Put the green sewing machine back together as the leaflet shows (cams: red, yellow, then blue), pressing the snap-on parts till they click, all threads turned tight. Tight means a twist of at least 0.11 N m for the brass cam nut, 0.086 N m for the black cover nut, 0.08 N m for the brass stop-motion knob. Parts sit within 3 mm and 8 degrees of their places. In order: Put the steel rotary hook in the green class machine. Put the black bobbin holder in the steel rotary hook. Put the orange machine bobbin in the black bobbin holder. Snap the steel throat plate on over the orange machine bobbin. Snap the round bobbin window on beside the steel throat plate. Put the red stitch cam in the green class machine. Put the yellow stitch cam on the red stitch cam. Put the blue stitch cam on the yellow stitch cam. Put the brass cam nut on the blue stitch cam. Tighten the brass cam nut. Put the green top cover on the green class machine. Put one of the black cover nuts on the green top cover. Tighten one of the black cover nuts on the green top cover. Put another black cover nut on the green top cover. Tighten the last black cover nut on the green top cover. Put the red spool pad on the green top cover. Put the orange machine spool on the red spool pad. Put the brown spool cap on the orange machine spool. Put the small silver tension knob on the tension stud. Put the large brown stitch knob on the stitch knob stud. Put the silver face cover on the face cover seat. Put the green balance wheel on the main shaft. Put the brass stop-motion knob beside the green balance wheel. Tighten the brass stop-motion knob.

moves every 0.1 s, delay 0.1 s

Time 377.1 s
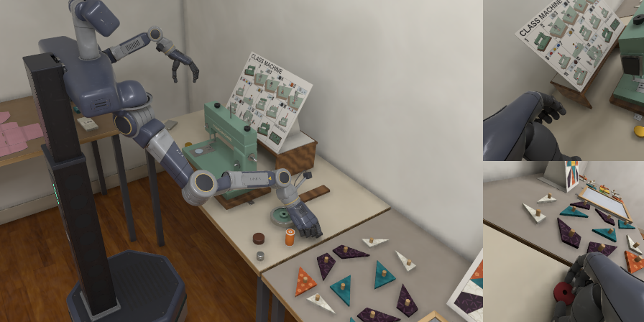C534 R563778544523596515555500416017t516524606i517569607m506543571r490540563l479539557e468713523 L436709720503599489400503495069t515495624i521411626m504411626r487411622l473411609e338689714

Rm500500497r500500497l501501498
Rt500505499m500500497r500501497l500500498
R500498500i500496499m500500497l500500498
R500495500
R499491500
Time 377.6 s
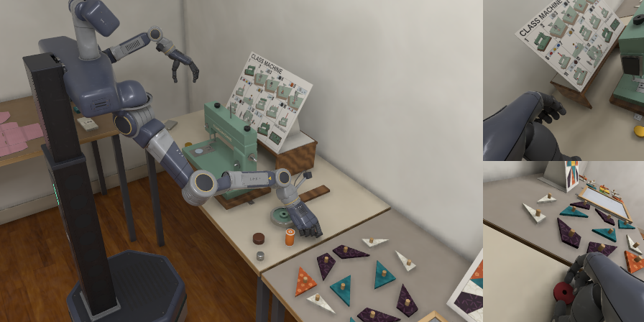C534 R563778544523596515555500416016t516525607i517568608m506543566r490541559l479540553e468713523 L436709720503599489400503495069t515495624i521411626m504411626r487411622l473411609e338689714

R497487500500499500500m500501499r499501499l500501499e500495494
R494480503501496500500e497494488
R491473507501492499500e494495485
R486467513501488499500e490495482
R482463518501485499500e489494481
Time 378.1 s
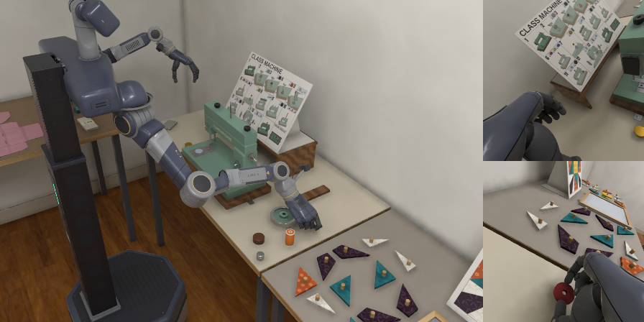C534 R561769546522596517560500420016t516525607i517568608m506544565r490542558l478541552e466711518 L436709720503599489400503495069t515495624i521411626m504411626r487411622l473411609e338689714

R478462523501483499500e490493482
R476462526501482500500e491492484
R475463528501482500500e494491487
R475464529501482499500e496490488
R474465530500482499500e499489490
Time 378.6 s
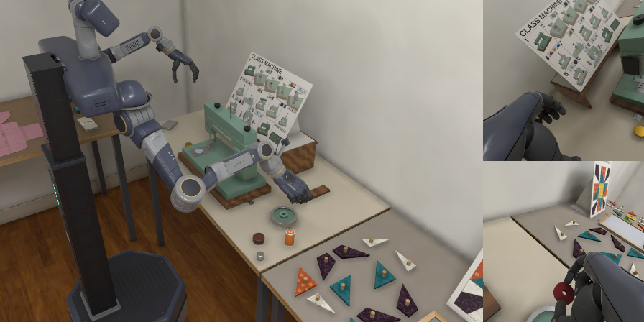C534 R550748560517595525582500442016t516525607i517568608m506544565r490542558l478541552e460707509 L436709720503599489400503495069t515495624i521411626m504411626r487411622l473411609e338689714

R473465530500482500500e502488493
R474466530501483500500e504487495
R474466531501483500500e506487497
R473466531500483500500e509486499
R473467531500483499500e511484501
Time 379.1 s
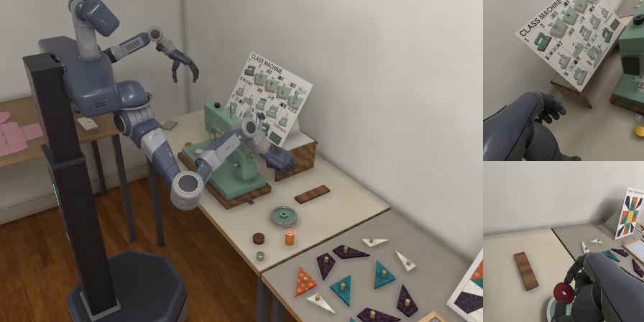C534 R535729577510595530596499472016t516525607i517568608m506544565r490542558l478541552e461700505 L436709720503599489400503495069t515495624i521411626m504411626r487411622l473411609e338689714

R473468531500483499500e513483503
R473467531500483500500e515483506
R472468532500484500500e517482510
R472469533500484500500e519481513
R472470533499484501500e521481516
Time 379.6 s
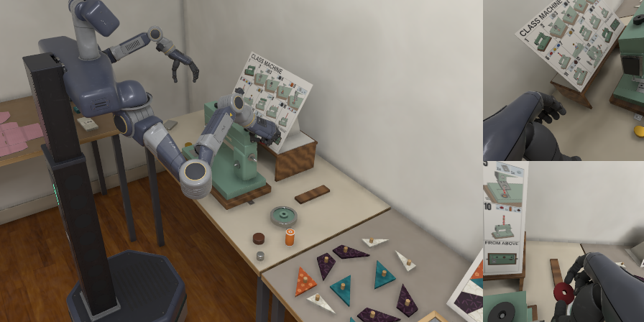C534 R518710596500595531600497507016t516525607i517568608m506544565r490542558l478541552e471689508 L436709720503599489400503495069t515495624i521411626m504411626r487411622l473411609e338689714

R473470533499484501500e521480518
R473471534499484500500e521479522
R472473535499485500500e521480526
R472477537499485501500e520481529
R473482538499485501500
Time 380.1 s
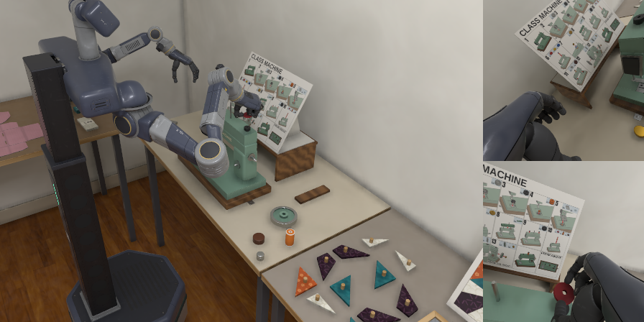C534 R503694615491596527593498536016t516525607i517568608m506544565r490542558l478541552e482677522 L436709720503599489400503495069t515495624i521411626m504411626r487411622l473411609e338688714

R475489535500487501500
R477495528500490501500
R483499519500494500500
R489502511500497500500
R494502504e501498504
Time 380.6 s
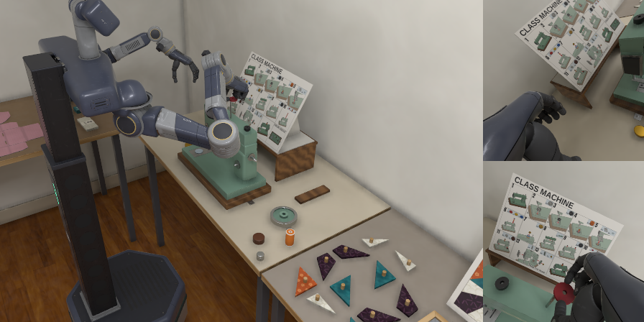C534 R492690631486596523585500553016t516525607i517568608m506544565r490542558l478541552e487674533 L436709721503599489400503495069t515495624i521411626m504411626r487411622l473411609e338688714

hold
R500500498
hold
hold
hold
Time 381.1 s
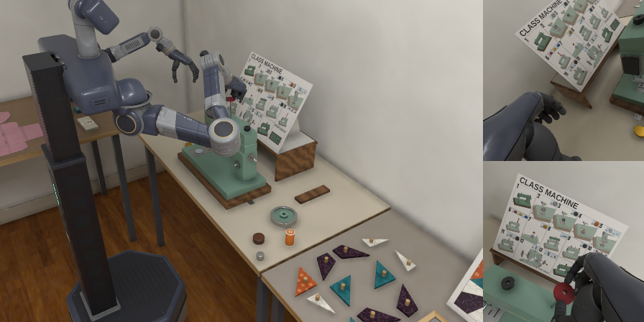C534 R490691632485596523584500554016t516525607i517568608m506544565r490542558l478541552e488674534 L436709720503599489400503495069t515495624i521411626m504411626r487411622l473411609e338688713

R499500499
R499502499
R499504498
R499505498
R499505499
R499504499
